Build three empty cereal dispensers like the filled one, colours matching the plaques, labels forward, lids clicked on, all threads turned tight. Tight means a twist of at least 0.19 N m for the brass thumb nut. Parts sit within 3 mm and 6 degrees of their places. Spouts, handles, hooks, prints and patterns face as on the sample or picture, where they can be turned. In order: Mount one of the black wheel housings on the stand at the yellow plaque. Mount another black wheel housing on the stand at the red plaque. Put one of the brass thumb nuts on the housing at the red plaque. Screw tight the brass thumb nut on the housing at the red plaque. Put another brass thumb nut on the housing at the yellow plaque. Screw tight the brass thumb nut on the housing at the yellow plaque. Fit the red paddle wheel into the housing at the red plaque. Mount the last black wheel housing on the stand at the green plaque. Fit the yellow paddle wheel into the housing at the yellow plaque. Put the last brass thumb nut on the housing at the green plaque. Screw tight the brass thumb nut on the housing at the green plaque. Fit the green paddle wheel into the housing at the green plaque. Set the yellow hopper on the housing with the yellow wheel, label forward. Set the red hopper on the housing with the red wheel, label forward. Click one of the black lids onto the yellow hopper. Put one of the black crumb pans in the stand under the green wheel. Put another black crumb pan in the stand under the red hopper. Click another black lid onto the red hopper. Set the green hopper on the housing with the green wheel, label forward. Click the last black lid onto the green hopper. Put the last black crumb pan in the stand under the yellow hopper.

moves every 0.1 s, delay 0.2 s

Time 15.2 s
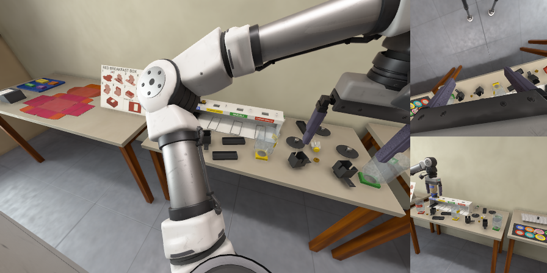C540 R566551309499600500407499537110e485530323 E523541

hold
R500497500
R500491500e500491500
R500483500e500482500
R500476500e500476500
R500472500e501475499
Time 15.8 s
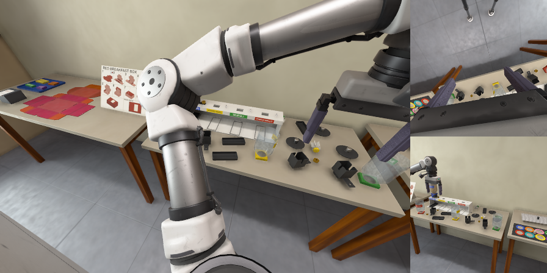C540 R566551309499600500407499537110e485530323 E523541

R500473500e501476499
R500477500e501478500
R500480500e500479500
R500481500e500479500
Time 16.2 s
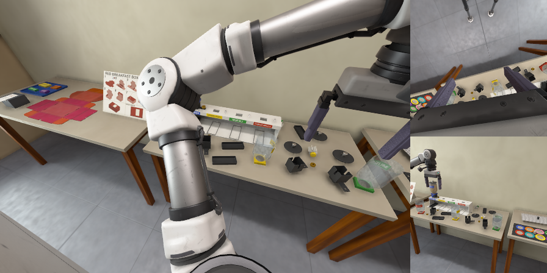C540 R566549309500600500407499537110e485529323 E523541

R500484500e499481501
Re499488502
R500498500
hold
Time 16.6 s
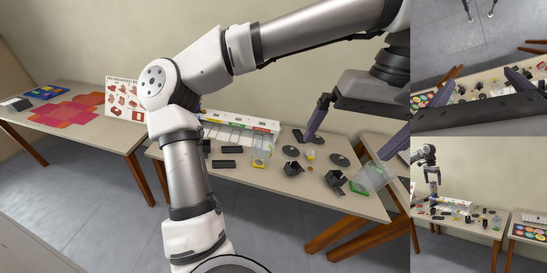C540 R566550309499600501407499537110e485530323 E523541

hold
hold
hold
B505501501
B514502502
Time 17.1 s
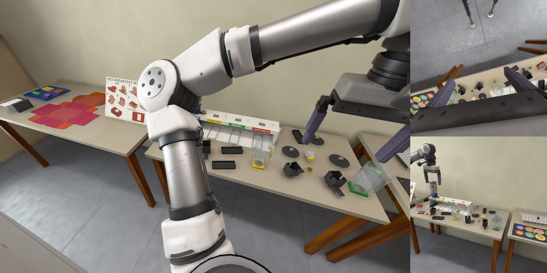C540 R566551309499600501407499537110e485530324 E523541

B527504503
B538506504
B548508506
B556509507
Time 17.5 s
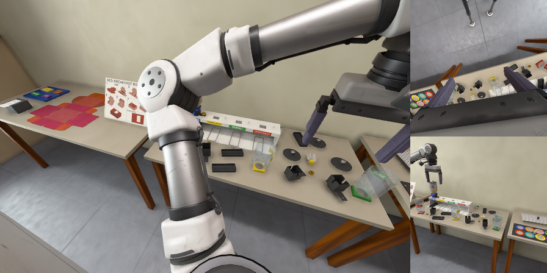C540 R566551309500600501407499537110e485530324 E523541

B562511508
B567511508
B569512509
B569511509
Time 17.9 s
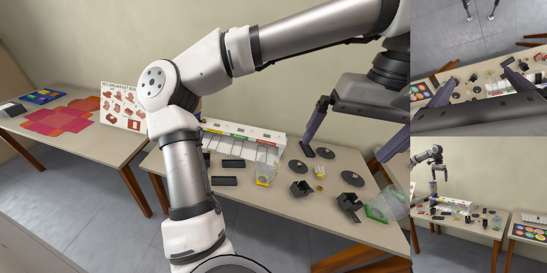C540 R566551309499600501407499537110e485530324 E523541

B567511508
B564510507
B558510507
B550509507
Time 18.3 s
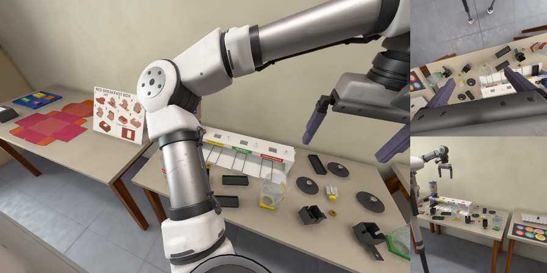C540 R566551309499600500407499537110e485530323 E523541

B540507505
B530505504
B518503502
B508501501
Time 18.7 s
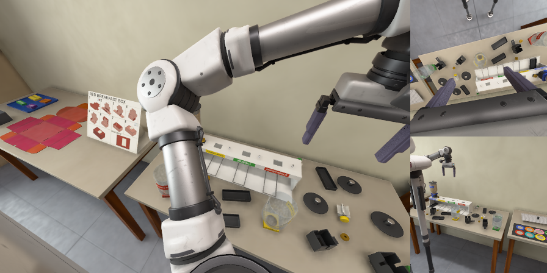C540 R566551309499600500407499537110e485530323 E523541

hold
hold
hold
hold
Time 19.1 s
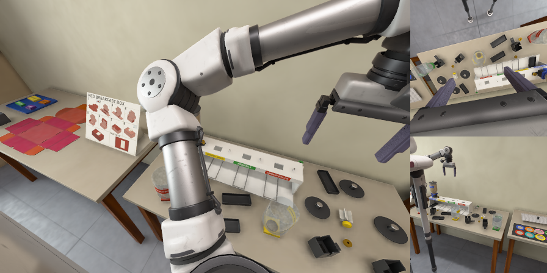C540 R566551309499600500407499537110e485530324 E523541

hold
hold
E497501
E479508
E451518
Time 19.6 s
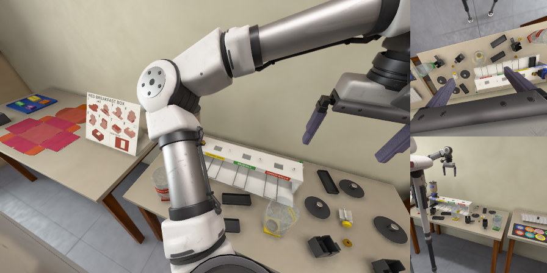C540 R566551309499600501407499537110e485530324 E523541

E425527
E416530
E431524
hold
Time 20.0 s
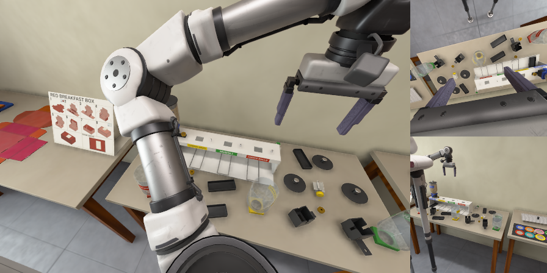C545 R546550323499600500401499514110e464529318 E509546

hold
hold
hold
hold
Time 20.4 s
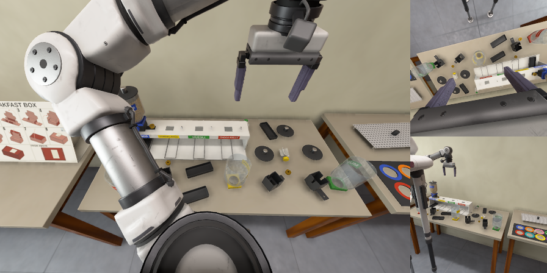C548 R533549329499600500400499500110e453528312 E501549

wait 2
R494504501500494500500
R488509503500488500474
R481521504500484500500
R476532505500483500500
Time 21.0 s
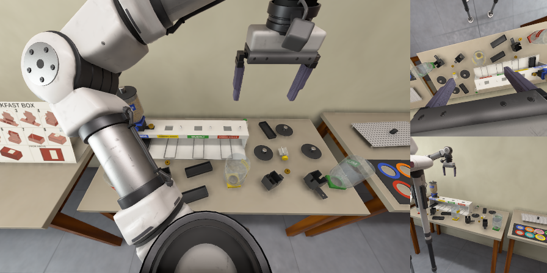C548 R532550329499600500400499497110e452528312 E501549

R473540505500482500500
R471543505500482500500e470518480
R471544505500482500500e471518478
R470544505500481500500e473519478
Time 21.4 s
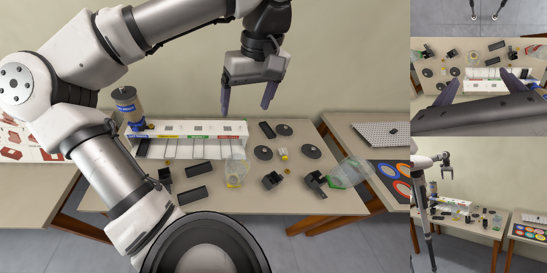C548 R522564331499600500405499470084e439535304 E501549

R470544506500480500500e475519478
R470544506500480500500e477518477
R471543505500481500500
R471543505500481500500
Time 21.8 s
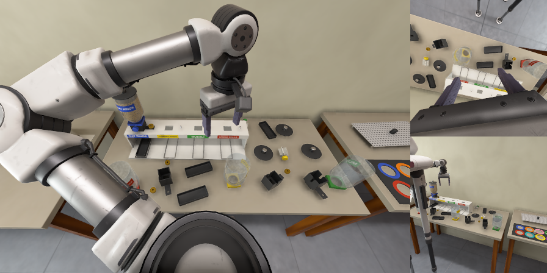C548 R509582334499600500416500445084e429543295 E501549

R470543505500480500500
R469543505500480500500
R469543505500480500500
R469542505501480500500
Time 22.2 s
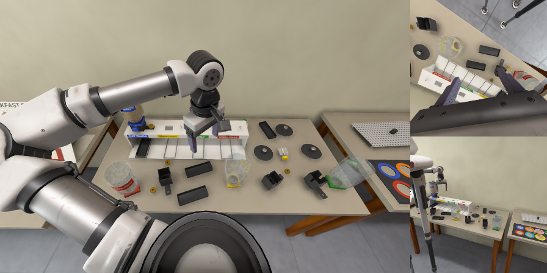C548 R497600336500600500435499424084e421551286 E501549

R469542505501480500500
R468542505500480500500
R467542505500480500500
R467542505500480500500
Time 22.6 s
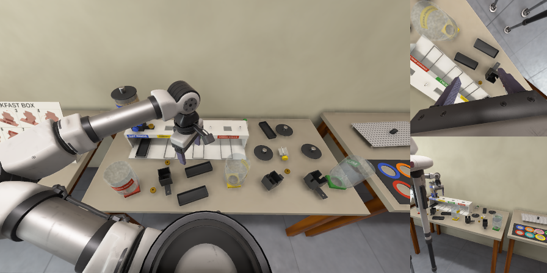C548 R486615337500600500455500410084e417557279 E501549

R468541505500481500500
R467541505500481500500
R467541505500481500500
R467541505500481500500
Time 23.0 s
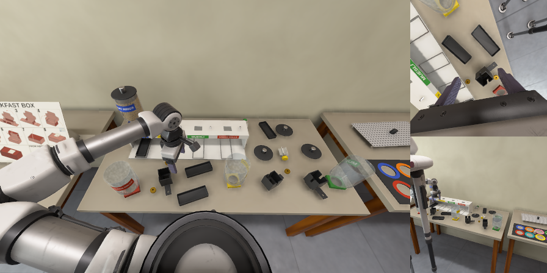C548 R470635339500600500485500401084e413567270 E501549

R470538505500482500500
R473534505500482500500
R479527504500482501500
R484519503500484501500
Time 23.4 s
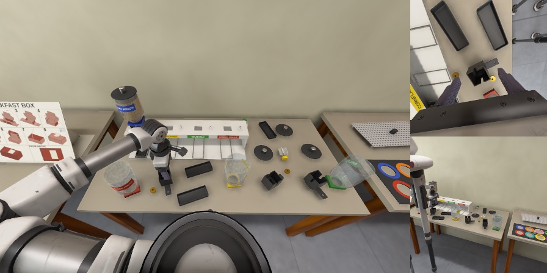C548 R457651341501600499512499401084e412575265 E501549

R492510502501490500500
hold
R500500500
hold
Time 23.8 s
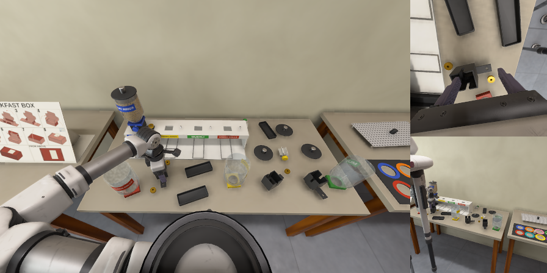C548 R452658342500600500530500405084e412578264 E501549

R500499501
R498496503500504500500
R496493507500509501500
R493494515500513501500
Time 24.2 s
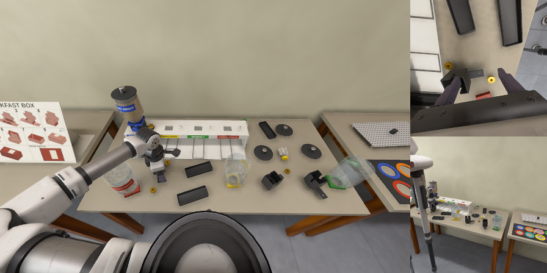C548 R451658343500600500529500404084e412577264 E501549

R491498521499516500500
R489500522499518500500
R490499520500518501500
R493502515501517501500
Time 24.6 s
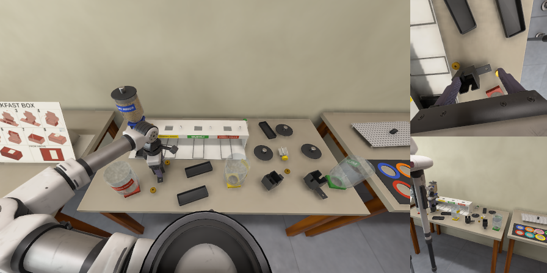C548 R448656349500600499511499401084e413576268 E501549

R495507510500515500500
R497507505500510500500
hold
hold
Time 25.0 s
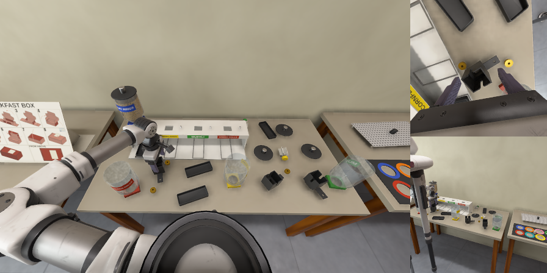C548 R446658354499600499488499401084e414576273 E501549

hold
hold
R497501502500492500500
R493502504500484500500
